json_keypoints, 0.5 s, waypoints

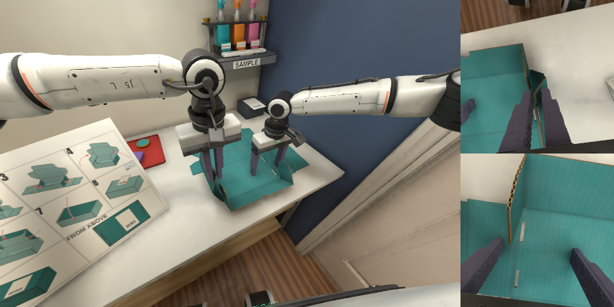R 507 -204 15, 1 0 -100, -26 96 0, 99. L 414 -9 128, 0 0 -100, -27 96 0, 14. Base. Head -9 45. Camera 148 -12 468, 71 -11 -70, -15 -99 0
{"right": {"points": [506.3, -204.3, 134.8, 523.0, -261.5, 14.8, 491.7, -146.6, 14.8]}, "left": {"points": [413.5, -8.5, 248.3, 409.1, 7.9, 128.3, 418.3, -25.0, 128.3]}, "base": [0.0, 0.0, 0.000], "head": [-0.152, 0.779]}

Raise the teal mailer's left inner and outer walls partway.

{"right": {"points": [504.9, -203.8, 120.9, 520.8, -262.0, 1.1, 489.5, -146.1, 0.8]}, "left": {"points": [479.4, 20.2, 243.6, 474.8, 36.6, 123.6, 483.9, 3.8, 123.6]}}
